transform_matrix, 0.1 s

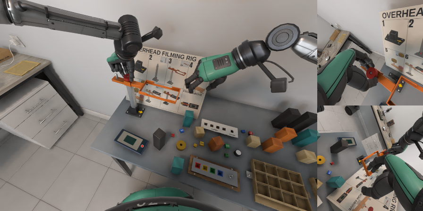R 425 -181 264, 33 4 -94, -1 100 4, 48, tips 15 16 124, 23 78 126, 6 79 125, -10 40 66, -21 40 59. L 545 78 240, 0 0 -100, -82 -57 0, 27, tips 16 -25 124, 24 -66 125, 6 -67 125, -9 -41 58, -21 -41 52. Base. Head -5 46. Camera 115 -8 566, 63 -6 -77, -9 -100 1
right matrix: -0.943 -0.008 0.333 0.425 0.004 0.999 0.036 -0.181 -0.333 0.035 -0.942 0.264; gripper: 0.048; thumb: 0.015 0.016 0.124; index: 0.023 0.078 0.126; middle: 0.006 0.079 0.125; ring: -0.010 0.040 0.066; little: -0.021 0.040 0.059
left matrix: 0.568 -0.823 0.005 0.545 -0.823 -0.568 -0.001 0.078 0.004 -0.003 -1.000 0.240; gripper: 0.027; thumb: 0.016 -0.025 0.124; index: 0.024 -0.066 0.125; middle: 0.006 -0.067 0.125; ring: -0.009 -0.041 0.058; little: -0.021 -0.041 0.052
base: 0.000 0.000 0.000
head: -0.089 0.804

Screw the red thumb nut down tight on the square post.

right matrix: -0.943 -0.008 0.333 0.425 0.004 0.999 0.035 -0.181 -0.333 0.034 -0.942 0.264; thumb: 0.015 0.015 0.124; ring: -0.010 0.040 0.065
left matrix: 0.097 -0.995 0.003 0.545 -0.995 -0.097 -0.003 0.079 0.004 -0.003 -1.000 0.241; gripper: 0.012; thumb: 0.014 -0.032 0.123; index: 0.024 -0.064 0.125; middle: 0.006 -0.062 0.123; ring: -0.010 -0.042 0.057; little: -0.021 -0.041 0.051
